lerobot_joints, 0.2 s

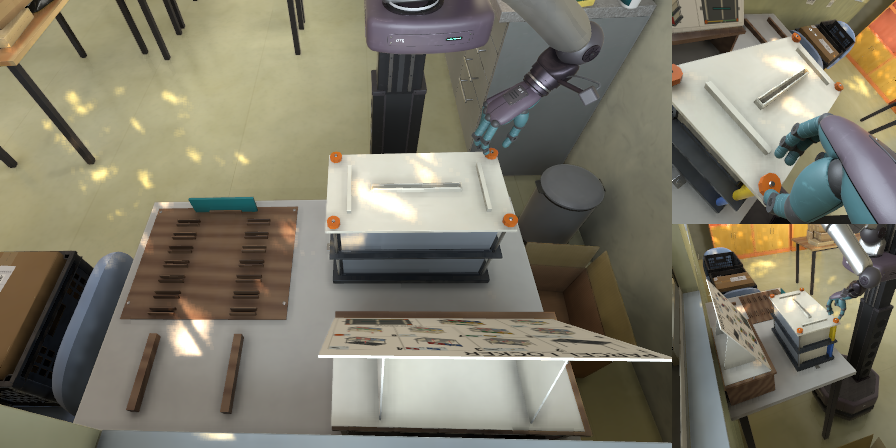R joints -5 66 55 115 102 -87 2, 345 179 283, 1 0 -100, 28 -96 0, 36, tips 16 22 124, 24 72 125, 6 72 125, -10 41 66, -21 39 60. Torso joints 923. Base. Camera 999 -123 917, -57 -6 -82, -3 100 -6
{"j1.pos": -4.8, "j2.pos": 66.1, "j3.pos": 55.5, "j4.pos": 114.6, "j5.pos": 102.2, "j6.pos": -87.3, "j7.pos": 1.6, "grip.pos": 37, "thumb_x.pos": 15.6, "thumb_y.pos": 21.6, "thumb_z.pos": 124.3, "index_x.pos": 23.6, "index_y.pos": 72.4, "index_z.pos": 125.3, "middle_x.pos": 6.4, "middle_y.pos": 72.1, "middle_z.pos": 125.2, "ring_x.pos": -10.0, "ring_y.pos": 40.6, "ring_z.pos": 65.7, "little_x.pos": -21.1, "little_y.pos": 39.4, "little_z.pos": 59.5, "t1.pos": 923.3, "forward.pos": 0.0, "left.pos": 0.0, "turn_left.pos": 0.0}

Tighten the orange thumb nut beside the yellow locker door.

{"j1.pos": -7.0, "j2.pos": 68.7, "j3.pos": 52.7, "j4.pos": 116.4, "j5.pos": 96.5, "j6.pos": -85.2, "j7.pos": 1.1, "grip.pos": 37, "thumb_x.pos": 15.4, "thumb_y.pos": 21.0, "thumb_z.pos": 124.6, "index_x.pos": 23.7, "index_y.pos": 72.5, "index_z.pos": 125.4, "middle_x.pos": 6.5, "middle_y.pos": 72.0, "middle_z.pos": 125.2, "ring_x.pos": -10.0, "ring_y.pos": 40.9, "ring_z.pos": 65.4, "little_x.pos": -21.5, "little_y.pos": 39.3, "little_z.pos": 59.0, "t1.pos": 923.3, "forward.pos": 0.0, "left.pos": 0.0, "turn_left.pos": 0.0}
